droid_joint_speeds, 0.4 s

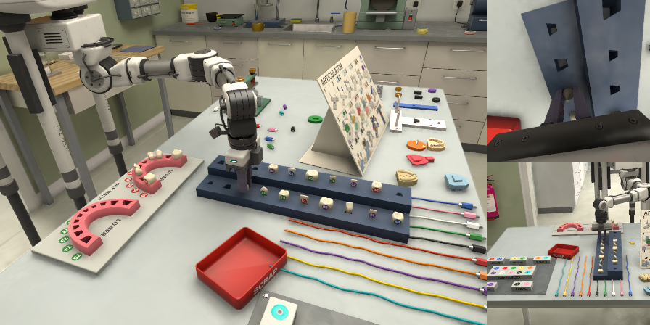R joints -4 94 91 75 -94 -90 -55, 754 -336 42, 0 1 -100, 28 96 1, 17. Torso joints 621. Base. Camera 854 -1025 531, -12 85 -52, 99 12 -5

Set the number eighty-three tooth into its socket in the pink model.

[0.00, 0.03, -0.04, 0.00, -0.02, -0.05, 0.01, 1.00, 0.000, 0.000, 0.000, 0.000]
